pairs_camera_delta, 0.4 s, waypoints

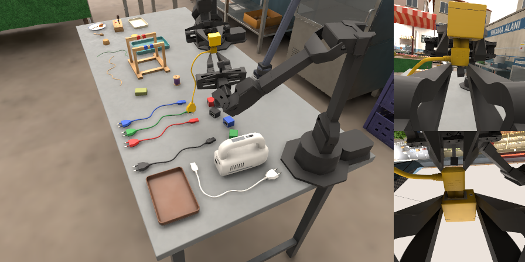R 53 -279 835, 17 53 -83, 98 -18 8, 34. L 55 -237 859, -19 -84 51, 98 -17 7, 17. Camera 695, -2 -73 -68

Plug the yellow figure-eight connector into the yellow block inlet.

R: position x=+0 y=+1 z=+0 rotation rx=+0.1 ry=+0.1 rz=+0.2 grip=-10 | L: position x=+0 y=-3 z=-4 rotation rx=+0.4 ry=+0.4 rz=+0.0 grip=-10
